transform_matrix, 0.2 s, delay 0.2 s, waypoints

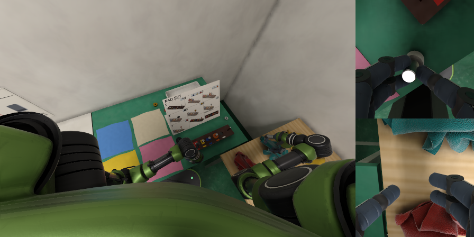R 372 -530 927, 0 0 -100, -78 -62 0, 34, tips 0 -26 145, 12 25 146, -12 25 146. L 238 -64 845, 3 9 -100, -26 -96 -10, 4, tips 0 9 145, 12 -13 147, -12 -11 146. Base. Head 8 62. Camera 96 7 1660, 47 7 -88, 14 -99 0
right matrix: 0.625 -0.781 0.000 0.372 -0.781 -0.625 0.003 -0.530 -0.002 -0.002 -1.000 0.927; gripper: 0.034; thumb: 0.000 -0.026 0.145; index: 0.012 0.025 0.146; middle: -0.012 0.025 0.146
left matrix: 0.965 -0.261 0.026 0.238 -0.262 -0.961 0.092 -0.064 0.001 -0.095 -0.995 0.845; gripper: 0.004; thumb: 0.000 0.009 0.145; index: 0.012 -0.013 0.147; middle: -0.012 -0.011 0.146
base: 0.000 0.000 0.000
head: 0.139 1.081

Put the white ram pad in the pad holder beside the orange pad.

right matrix: 0.625 -0.781 0.000 0.372 -0.781 -0.625 0.003 -0.531 -0.002 -0.002 -1.000 0.927; index: 0.012 0.026 0.147
left matrix: 0.965 -0.261 0.026 0.241 -0.262 -0.961 0.091 -0.067 0.001 -0.095 -0.995 0.895; gripper: 0.000; thumb: 0.000 -0.002 0.140; index: 0.012 -0.001 0.143; middle: -0.012 -0.003 0.143
base: 0.001 0.000 -0.001
head: 0.135 1.074
